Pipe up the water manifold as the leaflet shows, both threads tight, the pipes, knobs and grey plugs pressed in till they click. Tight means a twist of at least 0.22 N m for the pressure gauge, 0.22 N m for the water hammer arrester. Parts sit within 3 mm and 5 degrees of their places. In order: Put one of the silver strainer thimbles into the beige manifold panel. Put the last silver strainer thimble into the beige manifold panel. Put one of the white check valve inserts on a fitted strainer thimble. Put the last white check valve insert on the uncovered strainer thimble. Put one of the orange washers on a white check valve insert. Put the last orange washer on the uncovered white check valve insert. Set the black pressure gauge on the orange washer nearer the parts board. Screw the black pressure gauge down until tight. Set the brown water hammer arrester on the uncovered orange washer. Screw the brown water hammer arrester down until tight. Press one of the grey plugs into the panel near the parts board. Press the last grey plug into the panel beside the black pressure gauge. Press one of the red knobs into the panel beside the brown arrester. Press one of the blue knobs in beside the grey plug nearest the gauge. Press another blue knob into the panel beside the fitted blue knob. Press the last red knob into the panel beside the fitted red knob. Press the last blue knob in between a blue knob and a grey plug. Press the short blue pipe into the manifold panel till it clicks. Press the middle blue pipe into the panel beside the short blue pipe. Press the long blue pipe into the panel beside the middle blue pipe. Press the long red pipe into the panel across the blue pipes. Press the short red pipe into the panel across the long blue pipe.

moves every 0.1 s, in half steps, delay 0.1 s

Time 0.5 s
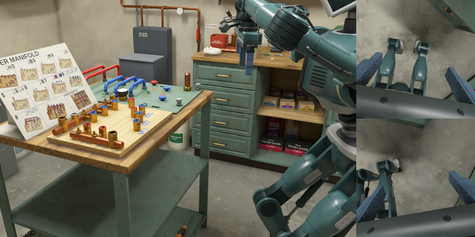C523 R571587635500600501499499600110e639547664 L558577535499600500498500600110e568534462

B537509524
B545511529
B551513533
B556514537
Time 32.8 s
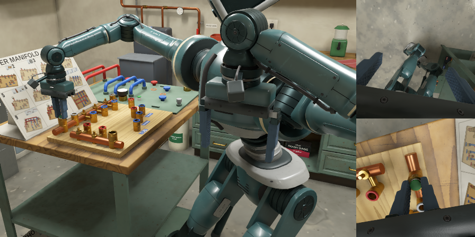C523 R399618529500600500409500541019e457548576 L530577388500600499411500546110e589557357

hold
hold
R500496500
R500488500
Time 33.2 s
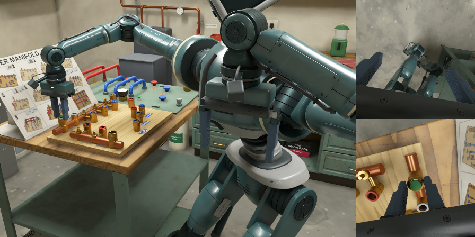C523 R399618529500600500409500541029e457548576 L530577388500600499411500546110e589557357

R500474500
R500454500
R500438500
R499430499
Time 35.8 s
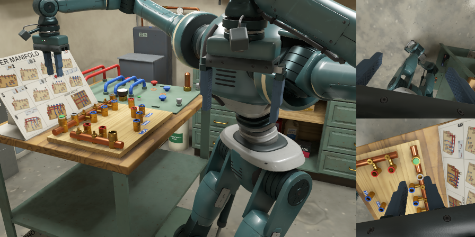C523 R399580529500600500409500541029e459523575 L530559388500600499411500546110e589538357

hold
L500500500 B500503497
B500510491
B501518483
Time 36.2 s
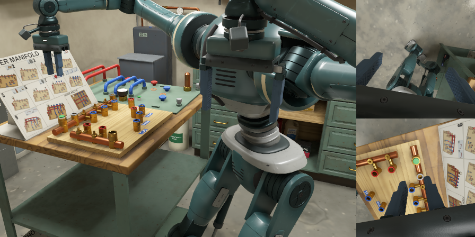C523 R400579529500600500409500542029e459523575 L530559388500600499411500546110e589538357

B502524477
B502529474
B502531472
B503532471
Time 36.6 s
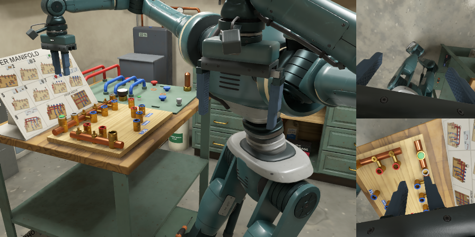C523 R406579530500600500412500547029e469523572 L527559381500600499415500552110e584538346

B503530472
B502527475
B502521480
B501515486
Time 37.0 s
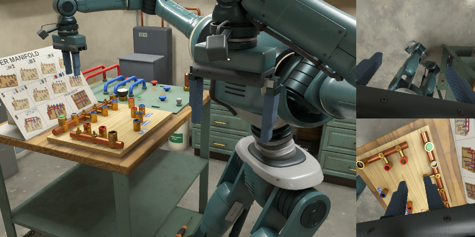C523 R415579529500600500416500554029e481523567 L523559371500600500419500559110e577538332

B500507493
hold
hold
hold
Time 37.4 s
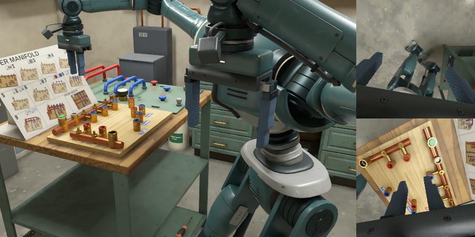C523 R418579530500600500418500557029e485523565 L522559368500600500421500561110e574538327

hold
hold
hold
R494510495
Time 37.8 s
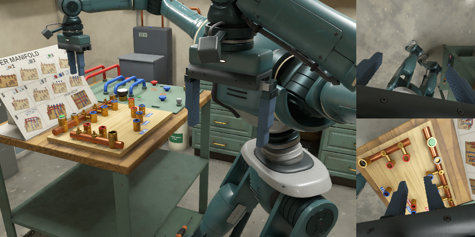C523 R418579530500600500418500557029e485523565 L522559368500600499421500561110e575538328

R485522484
R470540470
R458556459
R451568453
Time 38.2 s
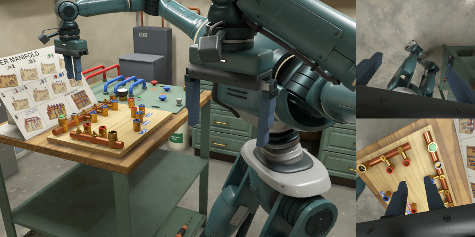C523 R415584526500600500418500557029e481523561 L522559368499600499421500561110e575538327

R448576450
R450584457
R461586475499498501507e459534449
R491568522e490522496
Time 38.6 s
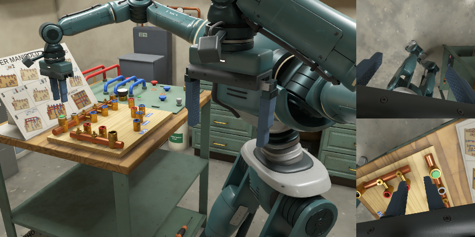C523 R404600516500600500418500557029e470529548 L522559368499600499421500561110e575538327

R522544568e521510546
R541520594499498501500e541490567
R548504598500496500500e553488573
R551498595e559498575
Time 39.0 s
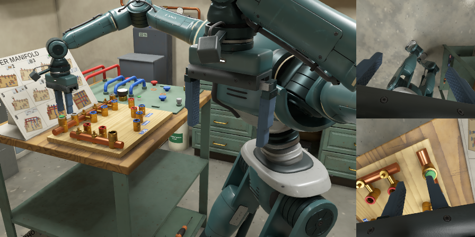C523 R406611528500600500417500555036e472531554 L522559368499600499421500561110e575538327

R553500597500498500500e564506575
R550500597500496500500e564516569
R551500598
R551500598501498499500
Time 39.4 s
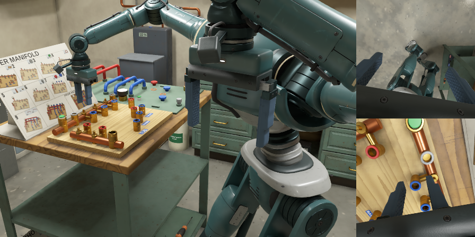C523 R418611549499600499415500553036e486532570 L522559368500600499421500561110e575538327

R551500598501498499500
R551500598503496500500
R551500595
R550500597501498499500
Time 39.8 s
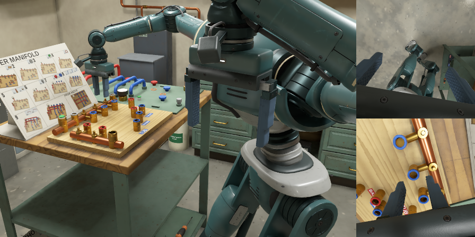C523 R429611570499600500414500551036e502543583 L522559368500600500421500561110e575538327

R548500598501498499500e556604513
R553502599501498499500e547578505
R556500602
R554500601501498499500
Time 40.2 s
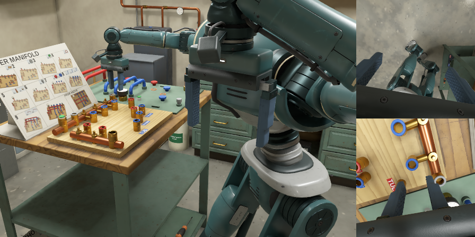C523 R440611591500600499413500549036e515565587 L522559368500600499421500561110e575538327

R553502602
R551508601
R551518595503500500500
R539540573
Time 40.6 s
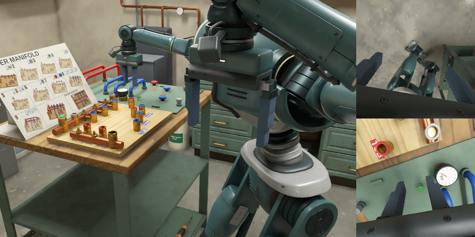C523 R451612612500600499412500548036e521572587 L522559368499600499421500561110e575538327

R525558550
R511552526
R503536508
R500518500
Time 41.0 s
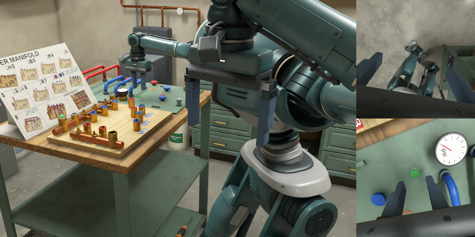C523 R457622623500600499412500548036e523575586 L522559368499600499421500561110e575538327

R500504500
hold
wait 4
R497500500
hold
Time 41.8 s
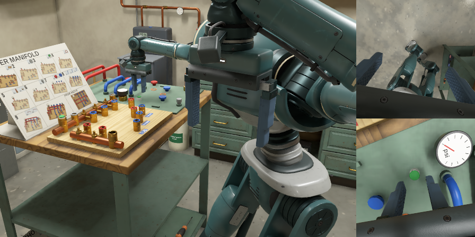C523 R457625623500600500412500548036e523575586 L522559368500600499421500561110e574538327

hold
hold
R500506497
R498512496
R498522493
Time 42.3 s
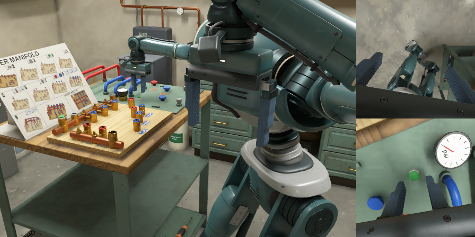C523 R457625623500600500412500548036e523575586 L522559368500600499421500561110e574538327

R498530493
R498528496e500500500
R499518499
R500508500
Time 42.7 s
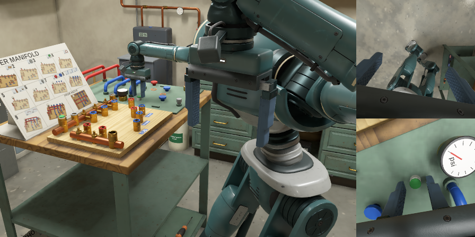C523 R456631622500600500412500548036e523576586 L522559368499600499421500561110e575538327

hold
hold
R500498500500500500480
hold
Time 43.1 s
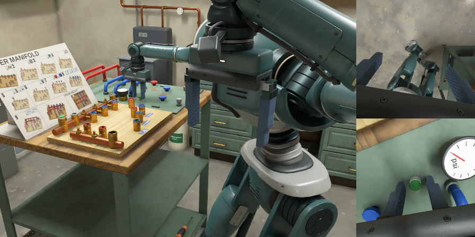C523 R456632622500600500412500548036e523576586 L522559368500600499421500561110e575538327

R500500500
hold
hold
hold
R500488500500500500497
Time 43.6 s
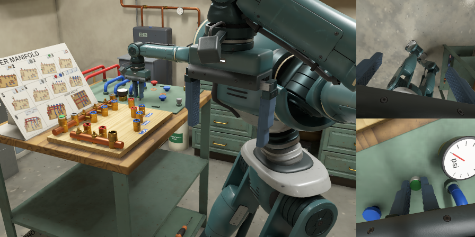C523 R456632622500600500412500548019e523576586 L522559368500600499421500561110e575538327

R500474497500500500497
R499450489501500499497
R499430477501500499497
R498420458500498500497
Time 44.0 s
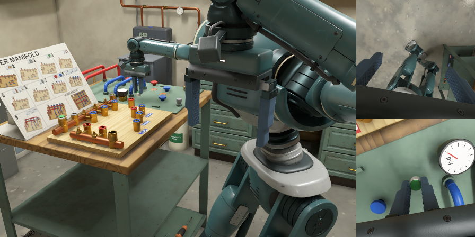C523 R456624620500600501412500548019e524575586 L522559368500600499421500561110e575538327

R497422441
R496434424e509490505
R494448411499498499500e512478508
R494466403e510480507
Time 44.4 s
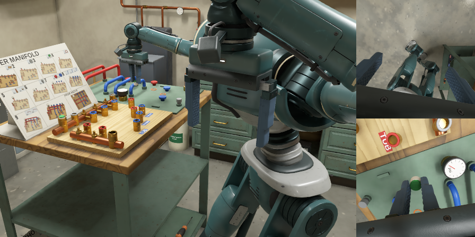C523 R455608606500600501412499547019e526574587 L522559368500600499421500561110e575538327

R494480397499498499500e503490503
R495492393e496494502
R494498391497498500500
R494500391497496500500
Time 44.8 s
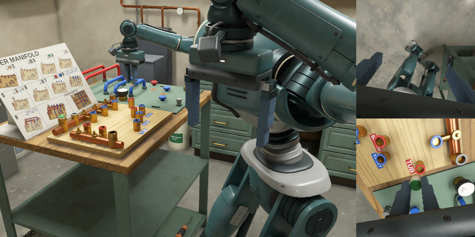C523 R454604584500600501411500546019e527571588 L522559368500600499421500561110e575538327

R492500393
R494502394
R492502393497498500500
R494500391
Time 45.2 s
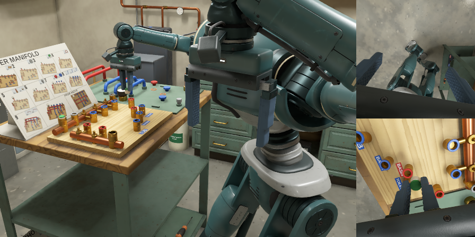C523 R453604561500600501411499545019e522568588 L522559368500600499421500561110e574538327

R494500391497498500500
R494500391497498500500
R492500393497498500500
R492502393499498499500
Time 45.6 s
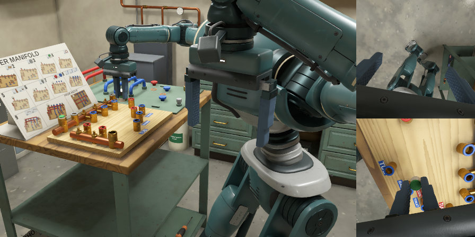C523 R451604538500600501410499543019e511555587 L522559368500600499421500561110e574538327

R494506394499498499500e423408454
R495510393e421424441
R494514394497498500500
R494520405
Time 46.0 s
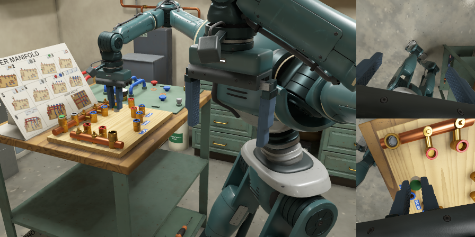C523 R450605515500600502409499542019e494535577 L522559368500600499421500561110e574538327

R495524417
R496520439497500500500e458470445
R498514463e476476461
R498508485e489488479
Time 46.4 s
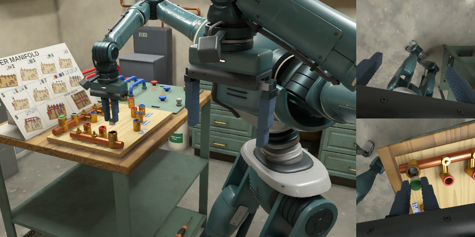C523 R449610500500600501409500541019e481526563 L522559368500600499421500561110e575538327

hold
R499500499
hold
hold
R500506500
